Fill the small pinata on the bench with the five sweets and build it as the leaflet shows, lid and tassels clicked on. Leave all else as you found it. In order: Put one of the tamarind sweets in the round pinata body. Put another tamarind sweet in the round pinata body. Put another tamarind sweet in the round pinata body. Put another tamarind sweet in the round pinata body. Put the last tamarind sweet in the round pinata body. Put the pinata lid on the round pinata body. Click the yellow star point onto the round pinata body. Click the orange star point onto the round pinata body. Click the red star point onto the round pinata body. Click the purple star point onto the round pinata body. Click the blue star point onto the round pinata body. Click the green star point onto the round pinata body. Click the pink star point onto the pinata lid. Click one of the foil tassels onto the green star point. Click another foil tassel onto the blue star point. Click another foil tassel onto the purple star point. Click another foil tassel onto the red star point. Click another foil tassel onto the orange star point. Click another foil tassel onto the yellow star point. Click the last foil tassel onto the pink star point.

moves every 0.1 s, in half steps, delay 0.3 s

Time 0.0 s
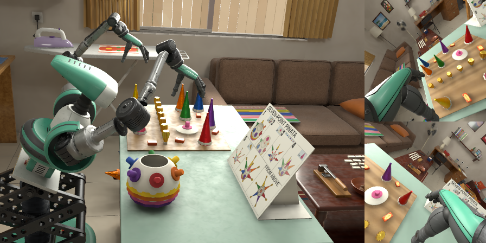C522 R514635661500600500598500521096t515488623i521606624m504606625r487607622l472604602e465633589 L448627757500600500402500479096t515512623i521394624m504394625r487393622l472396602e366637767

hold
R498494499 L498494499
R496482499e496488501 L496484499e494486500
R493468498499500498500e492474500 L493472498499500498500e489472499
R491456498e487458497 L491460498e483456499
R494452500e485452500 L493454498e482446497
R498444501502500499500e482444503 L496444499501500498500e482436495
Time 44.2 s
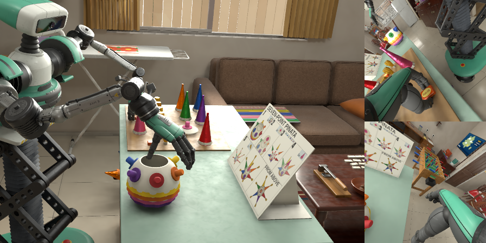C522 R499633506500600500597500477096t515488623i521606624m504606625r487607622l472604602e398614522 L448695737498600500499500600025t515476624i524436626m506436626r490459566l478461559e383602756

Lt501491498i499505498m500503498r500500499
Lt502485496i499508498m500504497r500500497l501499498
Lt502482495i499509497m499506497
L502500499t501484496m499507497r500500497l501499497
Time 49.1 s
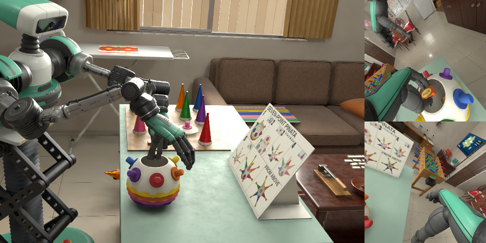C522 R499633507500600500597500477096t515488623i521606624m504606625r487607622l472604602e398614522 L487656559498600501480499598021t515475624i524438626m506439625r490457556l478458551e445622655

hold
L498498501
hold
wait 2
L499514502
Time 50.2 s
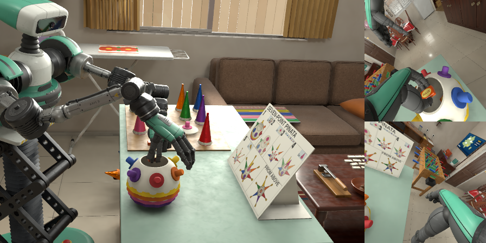C522 R499633506500600500597500477096t515488623i521606624m504606625r487607622l472604602e398614522 L486661559499600501480499598021t515475624i524438626m506439625r490457556l478458551e445624656

hold
hold
hold
Lt502488497i499507498m500505498
L500496500t500496499i500502499m500502499
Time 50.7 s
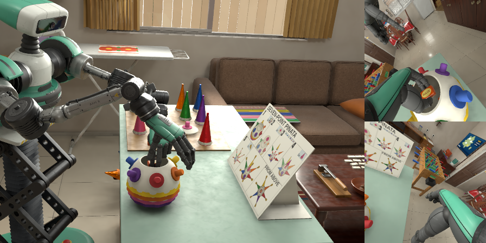C522 R499633506500600500597500477096t515488623i521606624m504606625r487607622l472604602e398615522 L486664559499600501480499598021t515475624i524438626m506439625r490457556l478458551e445625657

L500486500t500501500i500499500m500499500
L500472506t500501500i500499500m500498500
L504460528500502500500t500502500i500498500m500498500
L512456557500504500500t500502500i500497500m500498500
L519474590500506500500t500505500i500493500m500493500r500501501l500501501
L522498614500508500500t500509500i500487500m500487500r500501502l500500503
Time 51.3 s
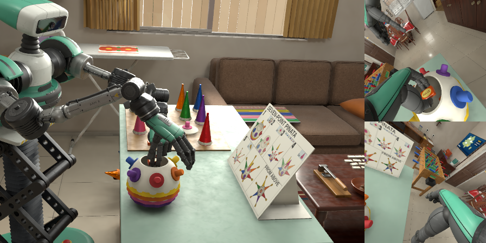C522 R499633506500600500597500477096t515488623i521606624m504606625r487607622l472604602e398615522 L487660560499600501480499598025t515477624i524437626m506437625r490457556l478458551e446624659

L524514624501508502500t500513500i500484500m500484500r500502506l500501504
L525518626501510502500t500508500m500488500r500501504l501502506e502520603
L524520624501510502500t500503500r500503504e494516599
L522522625501512502500i500499500r500502504l501501502e488516591
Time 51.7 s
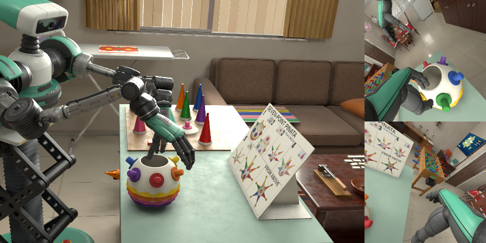C522 R499633506500600500597500477096t515488623i521606624m504606625r487607622l472604602e398615522 L490656576500600501483499599036t515481624i524430626m507431625r490458557l478459552e449626672

L522524625501512502500l500500502e484516583
L524524624501512502500e480512578
L524526624501512502500r500499501e478510570
L526526622501512502500r500499501l501500501e476506565
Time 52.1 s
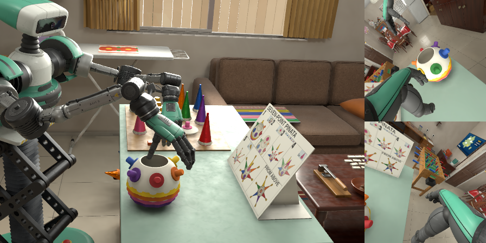C522 R499633506500600500597500477096t515488623i521606624m504606625r487607622l472604602e398614522 L495661605499600500491500600055t515488624i524418626m507419625r490461563l478461558e448631697

L524526622501512502500r500499501e477504558
L524526622500512500500r500499501e477502552
L524526622500512500500e477498546
L524528622501510502500
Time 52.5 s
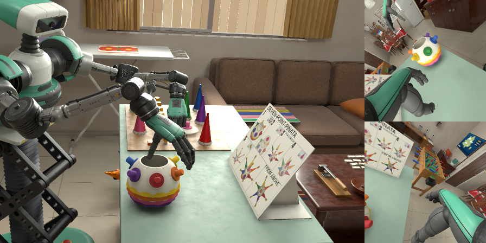C522 R499633506500600500597500477096t515488623i521606624m504606625r487607622l472604602e398615522 L500666631499600500500500600055t515488624i524419626m507419625r490460565l478460559e443632711

L523532620501508502500
L524534616502508499500
L521540606502508499500
L516542587500506500500
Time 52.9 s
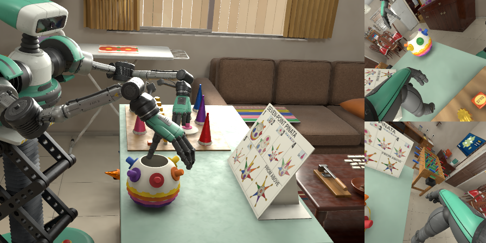C522 R499633506500600500597500477096t515488623i521606624m504606625r487607622l472604602e398614522 L505672656498600500508500600054t515488624i524419626m507419625r490460566l479460560e438632719

L511536553
L504526522502502499500
hold
L500504500
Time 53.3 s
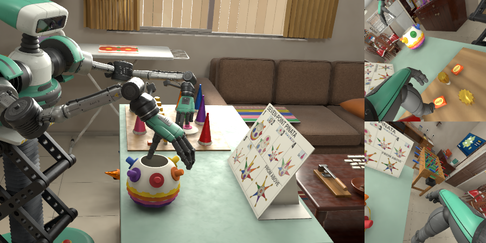C522 R499633506500600500597500477096t515488623i521606624m504606625r487607622l472604602e398614522 L509680676498600499512501599054t515488624i524419626m507419625r490460566l479460560e437633721

hold
hold
hold
hold
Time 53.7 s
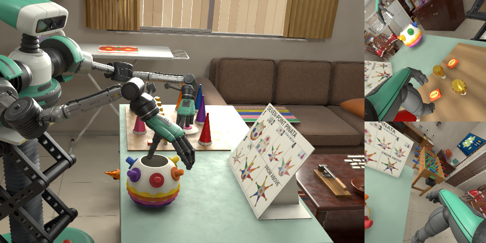C522 R499633506500600500597500477096t515488623i521606624m504606625r487607622l472604602e398614522 L510683678498600500513500599054t515488624i524419626m507419625r490460566l479460560e437634721

hold
L499498498
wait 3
L500516500500496500500t500495500i500505500m500505500
L499534498500492500500
L499546498t500495500i500505500m500505500
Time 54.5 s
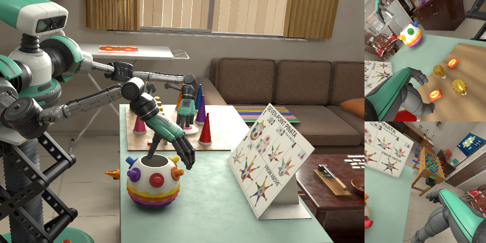C522 R499633506500600500597500477096t515488623i521606624m504606625r487607622l472604602e398614522 L510683677499600500513500599054t515488624i524419626m507419625r490460566l479460560e437634721

L500546500t500496500i500506500m500505500
L498542501t500496500i500506500m500505500
L498532501t500496500i500507500m500505500
L500516500t500496500i500507500m500505500e501500502
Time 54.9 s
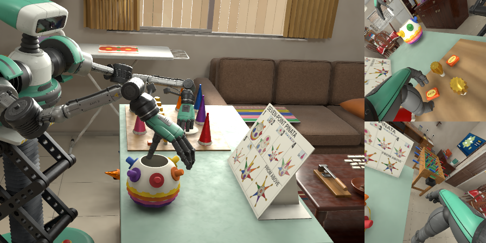C522 R499633506500600500597500477096t515488623i521606624m504606625r487607622l472604602e398614522 L510691677498600500510500600043t515483624i524425626m507424625r490460566l479460560e436637720

Lt500496500i500507500m500505500e501496504
Lt500495500i499507500m500505500
L499502502t500495500i499508499m500505500
Lt500495500i499508499m500505500
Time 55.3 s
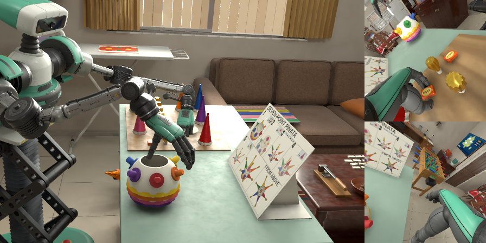C522 R499633506500600500597500477096t515488623i521606624m504606625r487607622l472604602e398614522 L510695677499600500510500600034t515480625i524431626m506430625r490460566l479460560e436638719

Lt500495500i500509499m500506500
Lt500499499i500502499m500501499
Lt501493498i499503498m500503498l500500499
Lt501487497i499505498m499505498r500500497l500500497
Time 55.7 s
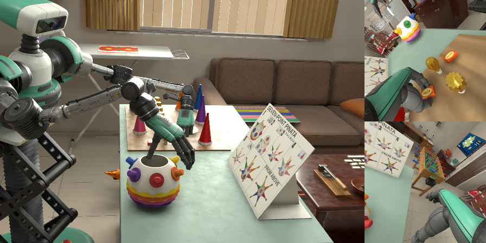C522 R499633506500600500597500477096t515488623i521606624m504606625r487607622l472604602e398615522 L509695677499600500510500600023t515475625i524438626m507435626r490460566l479460560e436637720

L500490500t502484496i499508498m499507498
L500476494500498500500r500500497
L504454463500496500500m500507497r500500497l501499498
L505442430500494500500i498508497l501499498
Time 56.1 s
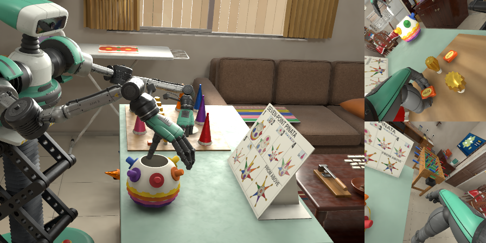C522 R499633506500600500597500477096t515488623i521606624m504606625r487607622l472604602e398615522 L509695677498600501510500600022t515474624i524438626m506436625r490460564l479460557e436637720

L503442399500492500500r500500497l501499498
L499448386500488500500r500500497l500500498
L495452379500486500500
L491454378500486500500r500499497l500500498e520490461
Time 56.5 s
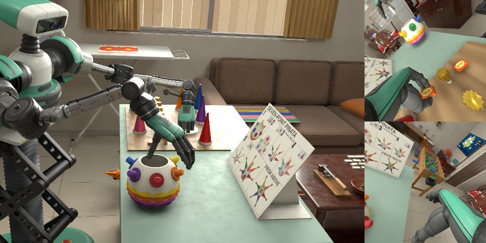C522 R499633507500600500597500477096t515488623i521606624m504606625r487607622l472604602e398615522 L510684665498600501505500600021t515474624i524438625m506437625r490460561l479459555e438635717

L487456379500486500500e522488459
L485458380499486498500e521488455
L483460380499484498500r500499499l500499498
L481458379498484499500
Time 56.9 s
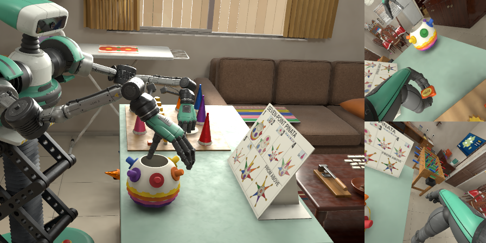C522 R499633506500600500597500477096t515488623i521606624m504606625r487607622l472604602e398614522 L509675640498600501495499600021t515474624i523438625m506437625r490459558l479459553e443634709

L475460380498484501500
L473462381500484500500t500485496r499499499
L471460381500484500500
L469462380499484498500e513474426
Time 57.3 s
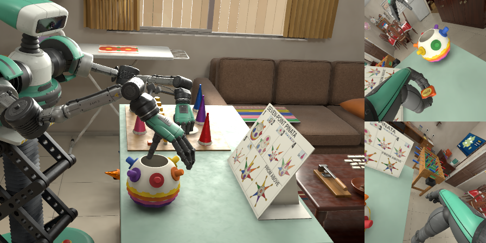C522 R499633506500600500597500477096t515488623i521606624m504606625r487607622l472604602e398614522 L505667614498600500484499599021t515474624i523438625m506437625r490458557l478458551e447632697

L465464381499486498500e508472423
L461464382499486498500e504472418
L457466383500486500500e497474414
L456470386499488498500e490472411
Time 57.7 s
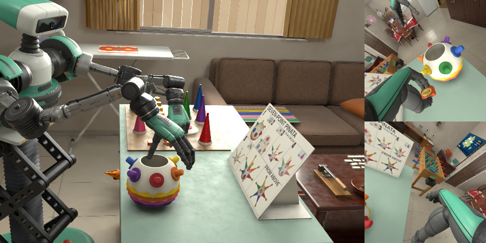C522 R499633506500600500597500477096t515488623i521606624m504606625r487607622l472604602e398614522 L499659589498600501473499596021t515474624i523438625m506436625r490458556l478458551e450627681

L455482396499490498500e484478419
L457496414499492498500e483486432
L471512450
L490516480
